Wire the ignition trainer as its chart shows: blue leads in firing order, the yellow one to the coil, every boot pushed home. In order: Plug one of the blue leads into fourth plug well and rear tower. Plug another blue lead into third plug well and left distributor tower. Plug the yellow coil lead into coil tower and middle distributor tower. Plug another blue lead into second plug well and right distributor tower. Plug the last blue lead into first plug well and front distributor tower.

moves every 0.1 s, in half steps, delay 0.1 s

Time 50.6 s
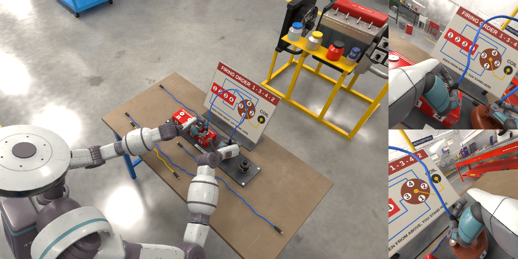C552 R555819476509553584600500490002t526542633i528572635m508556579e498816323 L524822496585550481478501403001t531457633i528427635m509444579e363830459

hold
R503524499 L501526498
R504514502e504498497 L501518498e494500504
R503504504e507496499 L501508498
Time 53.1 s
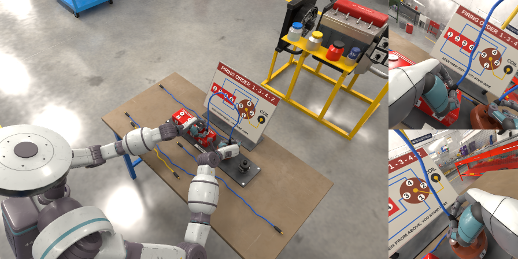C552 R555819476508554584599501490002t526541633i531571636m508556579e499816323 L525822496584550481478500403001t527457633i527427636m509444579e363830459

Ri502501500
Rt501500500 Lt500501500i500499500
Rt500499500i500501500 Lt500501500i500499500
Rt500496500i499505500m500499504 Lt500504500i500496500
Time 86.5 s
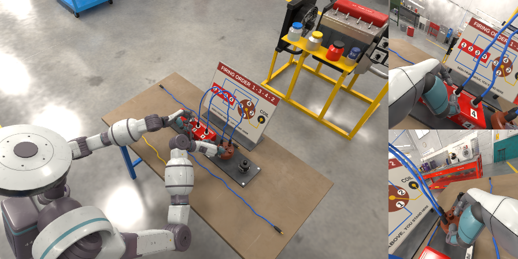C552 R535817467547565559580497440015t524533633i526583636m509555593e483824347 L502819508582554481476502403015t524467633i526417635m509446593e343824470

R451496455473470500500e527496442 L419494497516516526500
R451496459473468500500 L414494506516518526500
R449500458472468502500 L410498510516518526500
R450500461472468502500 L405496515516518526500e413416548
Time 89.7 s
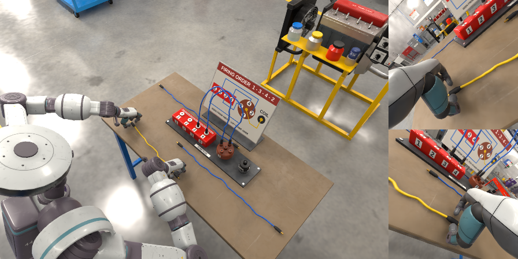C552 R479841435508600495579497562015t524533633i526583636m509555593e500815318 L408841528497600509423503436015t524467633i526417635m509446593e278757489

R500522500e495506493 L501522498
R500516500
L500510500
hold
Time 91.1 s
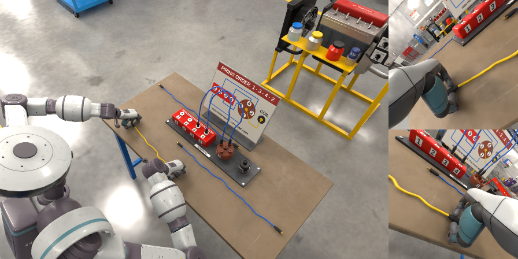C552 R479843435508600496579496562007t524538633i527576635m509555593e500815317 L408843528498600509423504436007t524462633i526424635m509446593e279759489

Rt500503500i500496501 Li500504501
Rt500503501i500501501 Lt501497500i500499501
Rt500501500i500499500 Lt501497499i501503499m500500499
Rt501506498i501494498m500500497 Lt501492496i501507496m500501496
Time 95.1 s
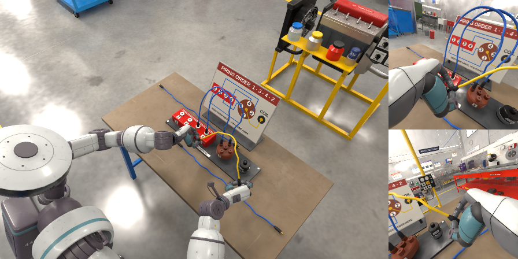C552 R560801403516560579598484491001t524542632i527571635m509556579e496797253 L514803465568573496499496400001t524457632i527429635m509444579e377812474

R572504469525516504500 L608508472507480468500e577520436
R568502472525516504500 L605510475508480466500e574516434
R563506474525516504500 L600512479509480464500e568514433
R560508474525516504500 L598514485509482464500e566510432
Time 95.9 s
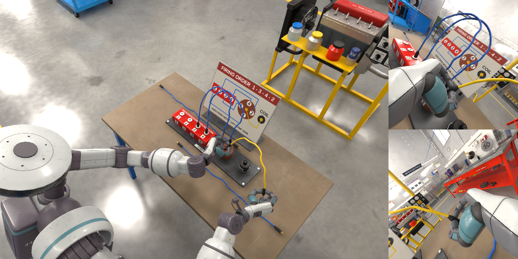C552 R587801392531532590595497469001t524542632i527571635m509556579e487810257 L556804458591536522524500403001t523457632i527429635m509444579e407816449

R514504494 L531508500503494486500
hold
L499502502501500498500
R500498500
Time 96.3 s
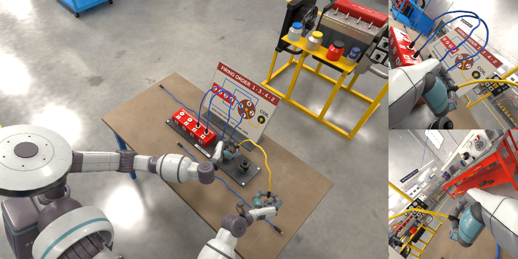C552 R592803391534526590594500465001t523542632i527571635m509556579e484815260 L564806457593526527528500404001t523457632i527429635m509444579e413815443

hold
hold
hold
L499502502
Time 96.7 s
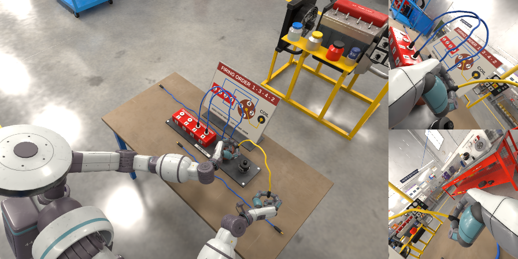C552 R592803391534526590593500464001t523542632i527571635m509556579e484815260 L564806457593526527528500404001t523457632i527429635m509444579e413815443

hold
hold
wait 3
Rt504515494i503484491 L513504475499500502500
L527508451498500504500e534482481
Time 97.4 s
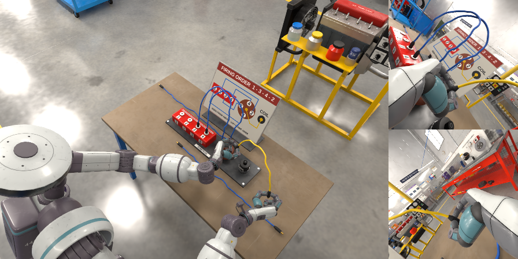C552 R592803391534526590593499464001t523542632i527571635m509556579e484815260 L564806458593526527528500404001t523457632i527429635m509444579e413815443

L542514436498500504500e551460488
L548518446498500504500e560444497
L553526462497500505500e558442491
L551524479499500506500e553448489
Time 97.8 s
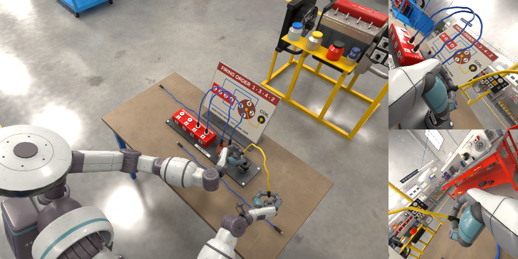C552 R592803390535526590593499464000t524542633i531571635m509556579e484815260 L571809447592527527528500404001t523457632i527429635m509444579e422809440

L533514492e533466492
L511506497498500504500e512488499
hold
hold
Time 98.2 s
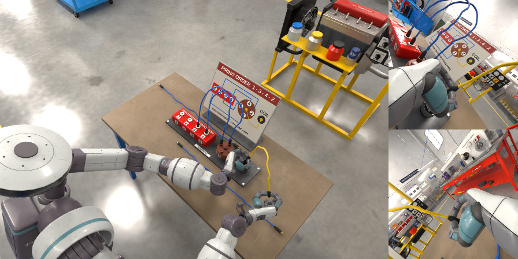C552 R592803391535526590593500464000t524542633i531571635m509556579e484815260 L578812445592530527528500404001t523457632i527429635m509444579e429802438

Rt505516493 L500498500
hold
Lt504485493
L501500498
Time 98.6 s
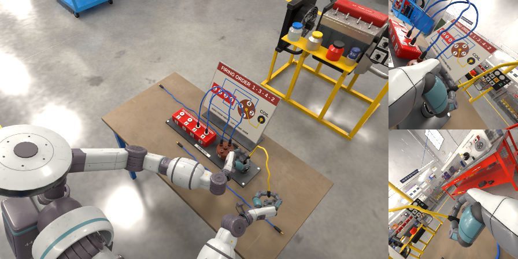C552 R592803391534526590593499464000t524542633i531571635m509556579e484815260 L578812444591530527528500404001t523457632i527429635m509444579e429802439

L501498498
hold
hold
hold
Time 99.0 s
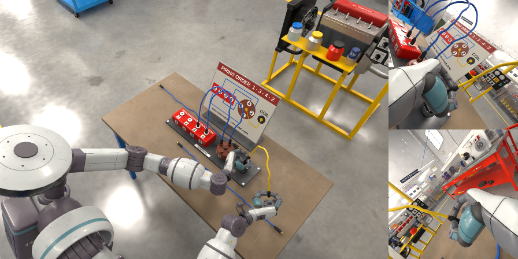C552 R592803391534526590593499464000t524542633i531571635m509556579e484815260 L578812444591530527528500404001t524458632i527429635m509444579e429802438

L499506502500502500500e499496506
L498510504e500490513
Rt506516493i500484490 L498510504e502486514
L499508502e504486513
L502508501e505486512
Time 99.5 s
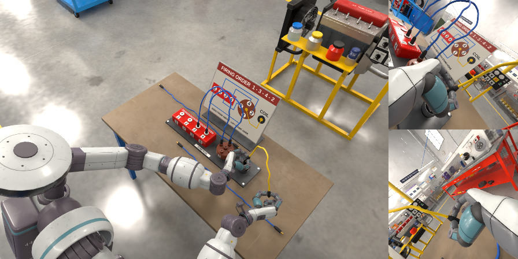C552 R592803391534526590593499464001t524542633i529571635m509556579e484815260 L578813445592530526527500404001t524458632i527429635m509444579e429800440

Ri503486492 L503510504e505486512
L503508499e507486508
L505508496e507486504
L504508497e506486505
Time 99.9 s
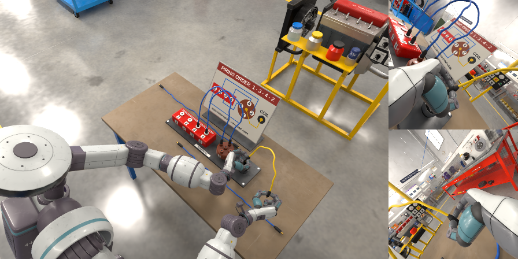C552 R592803390534526590593499464001t527542633i528571634m509556579e484815260 L578814445592530526528500404001t525458632i527429635m509444579e430797443

L503508499e506484510
L497510501498500508500e504482513
L495512502497500514500e502484514
L492512503496500516500e500488513
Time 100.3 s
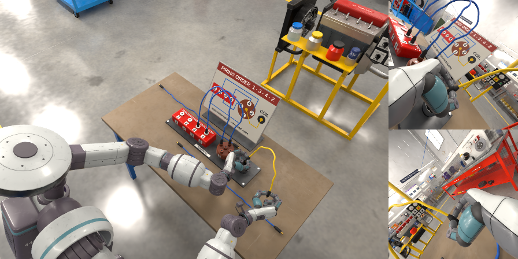C552 R592803391534526590593499464001t527542633i528571635m509556579e484816260 L578814445591531526528500404001t525458632i527429635m509444579e431794445

L493512501495500513500e500494509
L496512500495500509500
L498510499497500505500
hold
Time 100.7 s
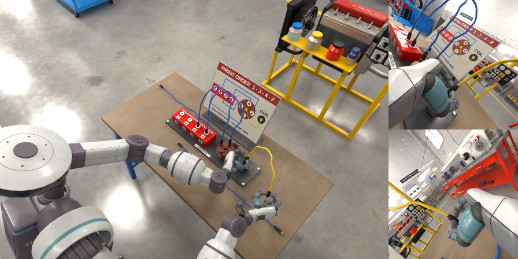C552 R592803391534526590593499464001t527542633i528571635m509556579e484815260 L576815445588540525527500404001t526458632i527429635m509444579e432791447

hold
L495512497
L490512497
Rt502516492i502485491 L490514497
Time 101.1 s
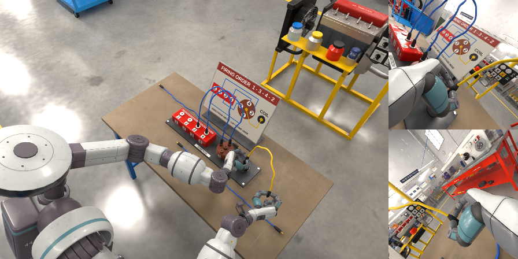C552 R592803390534526590593499464001t527542633i528571635m509556579e484815260 L576815445588541525527500404001t526458632i527429635m509444579e432791447

L496512498
hold
hold
hold
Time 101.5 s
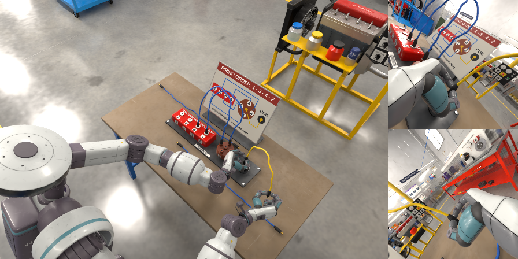C552 R592803391534526590593499464001t527542633i528571635m509556579e484815260 L575816445588540525527500404001t527458633i527429635m509444579e431792447

Lt500485494i503516490
hold
L497512496
L497516496
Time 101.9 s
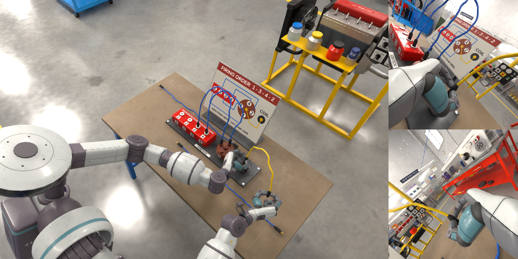C552 R592803391534526590593499464001t527542633i528571635m509556579e484815260 L575816445588541525527500404001t527458633i529429635m509444579e431792447

L496520498
L496526498
L498530499
L499530497
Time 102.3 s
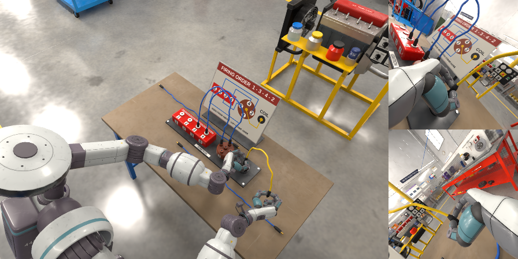C552 R592803391534526590593499464001t527542633i528571635m509556579e484815260 L575817444588540525527500404001t527458633i529429635m509444579e431793447

L499534497t499484492i501515492
L499538497
hold
hold
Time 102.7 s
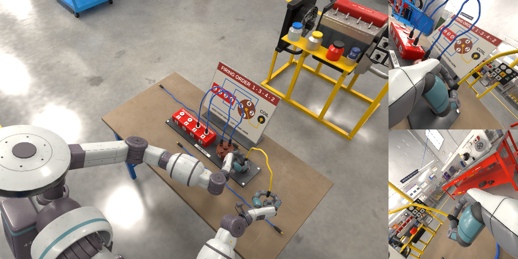C552 R591802390534526590593499464001t527542633i528571635m509556579e484815260 L575818444588540525527500404001t529458632i528428635m509444579e430794446

L500524500
L500514500e499498502
L502504501
L502498501
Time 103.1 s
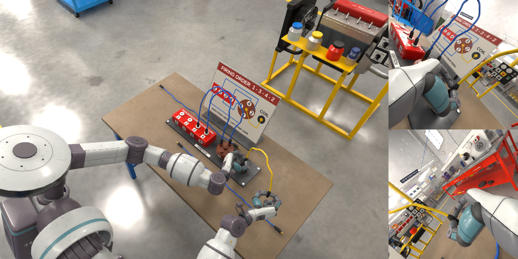C552 R591803390534526590593499464001t527542633i528571635m509556579e484816260 L575818444588541525527501404001t529458632i527428635m509444579e431794446

L502496501
hold
hold
Rt501516493
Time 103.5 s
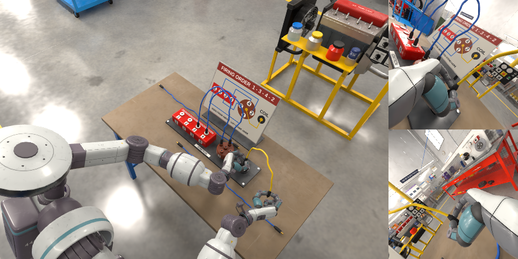C552 R592803391534526590593499464001t527542633i528571635m509556579e484815260 L575818444588541525528500404001t528457633i527428636m509444579e431793446

L500500500
Lt500492497i502509496
Lt501500500i500501500
Lt500501500i500499500
